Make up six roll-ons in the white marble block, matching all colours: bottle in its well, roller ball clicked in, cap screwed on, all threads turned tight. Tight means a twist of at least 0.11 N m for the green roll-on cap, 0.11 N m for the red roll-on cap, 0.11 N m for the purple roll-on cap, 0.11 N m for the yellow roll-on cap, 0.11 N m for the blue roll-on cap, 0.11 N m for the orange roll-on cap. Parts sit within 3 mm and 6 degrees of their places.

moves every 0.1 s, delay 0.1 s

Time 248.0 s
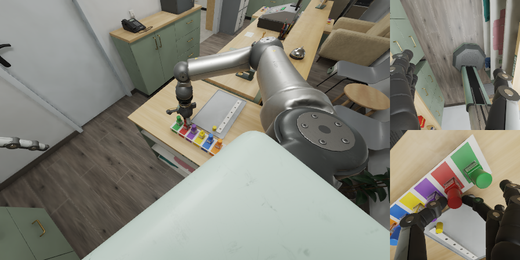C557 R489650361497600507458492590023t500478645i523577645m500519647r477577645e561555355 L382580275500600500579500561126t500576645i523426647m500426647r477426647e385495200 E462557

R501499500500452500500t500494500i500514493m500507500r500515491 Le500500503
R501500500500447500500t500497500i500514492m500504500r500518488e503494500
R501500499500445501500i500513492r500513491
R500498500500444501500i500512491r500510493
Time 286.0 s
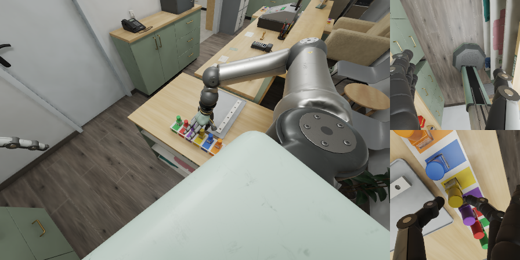C557 R512650346493600495420491440035t500473645i523598633m500525647r477597634e586552347 L382580275500600500579500561126t500576645i523426647m500426647r477426647e385495201 E462557

R499499500500445500500i500505496
R499499499500445500500
R500499499500445500500
R500499498500445500500e483495507
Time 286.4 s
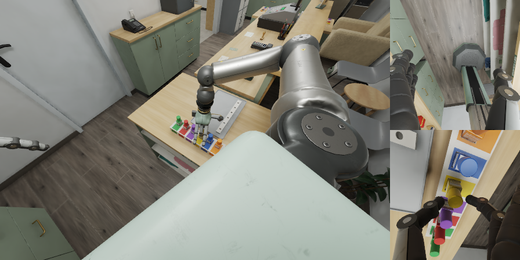C557 R512650346499600491491491401035t500473645i523599632m500525647r477598633e581551349 L382580275500600500579500561126t500576645i523426647m500426647r477426647e385495201 E462557

R500499499500445500500i500502498
R500499499500444501500
R500499498500444501500e488495504
R500499498500445500500i500502498
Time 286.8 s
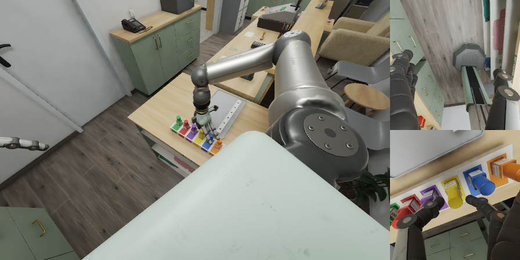C557 R512650346506600493568491427035t500473645i523601631m500525647r477598633e575549351 L382580275500600500579500561126t500576645i523426647m500426647r477426647e385495201 E462557

R500499499500446500500
R500499499500446500500i500503497
R500499498500446501500e495495501
R501500498500445501500
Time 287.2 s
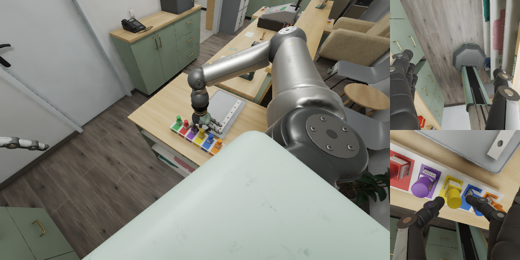C557 R512650346509600500600491502035t500473645i523601631m500525647r477598633e571548353 L382580275500600500579500561126t500576645i523426647m500426647r477426647e385495201 E462557

R501500498500444500500
R501499498500445500500
R501499499500447501500e505496498
R501499499500457501500
